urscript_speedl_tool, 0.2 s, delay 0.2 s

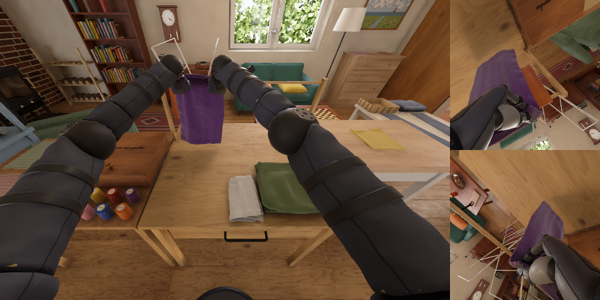R -30 206 724, -19 -9 98, -2 100 9, 0, tips 16 40 125, 21 51 126, 6 52 126, -12 47 122, -28 49 109. L -220 206 724, -19 -9 98, 2 -100 -9, 0, tips 17 -42 126, 22 -55 127, 8 -50 127, -13 -49 122, -28 -49 109. Base. Head 0 41. Camera 1437, 0 66 75, 100 0 0

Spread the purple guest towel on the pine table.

speedl(in_tool([0.000, 0.000, 0.000, 0.00, 0.00, 0.00]), a=5) # right
rq_move(254) # right
set_thumb([0.000, 0.000, 0.000]) # right
set_index([0.000, 0.000, 0.000]) # right
set_middle([0.000, 0.000, 0.000]) # right
set_ring([0.000, 0.000, 0.000]) # right
set_little([0.000, 0.000, 0.000]) # right
speedl(in_tool([0.000, 0.000, 0.000, 0.00, 0.00, 0.00]), a=5) # left
rq_move(255) # left
set_thumb([0.000, 0.000, 0.000]) # left
set_index([0.000, 0.000, 0.000]) # left
set_middle([0.000, 0.000, 0.000]) # left
set_ring([0.000, 0.000, 0.000]) # left
set_little([0.000, 0.000, 0.000]) # left
set_base([0.000, 0.000, 0.00])
set_head([0.00, 0.00])
